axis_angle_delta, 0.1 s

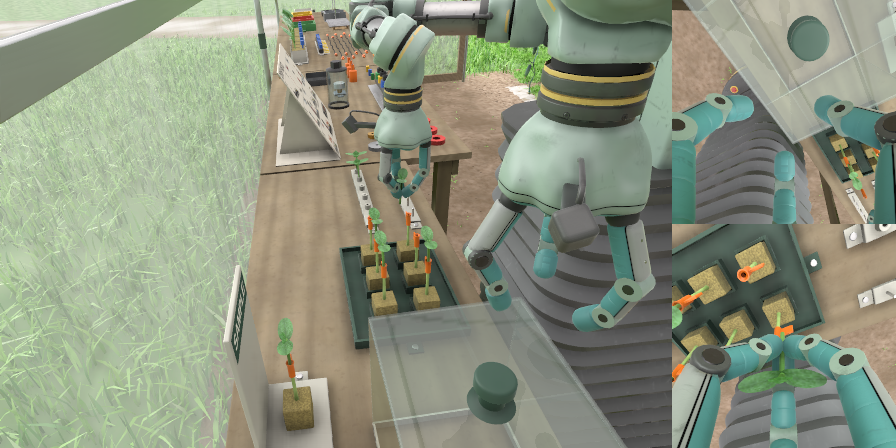R 376 -86 164, 0 -1 -100, -80 -61 0, 0, tips 0 -10 146, 6 4 147, -6 3 147. L 346 335 289, 0 0 -100, 100 1 0, 54, tips 0 35 147, 30 -18 147, -31 -17 147. Base. Camera 520 596 539, -3 -84 -54, -99 8 -7

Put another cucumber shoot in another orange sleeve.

right position: -0.7 4.9 1.1; rotation: 0.04 0.00 1.00 11.0; gripper: 0.0; thumb: 0.0 0.3 -0.1; index: -0.3 -0.3 -0.2; middle: 0.4 -0.3 -0.2
left position: 0.0 0.0 0.0; gripper: 5.4; thumb: 0.0 0.0 0.0; index: 0.0 0.0 0.0; middle: 0.0 0.0 0.0
base: 0.0 0.0 0.0
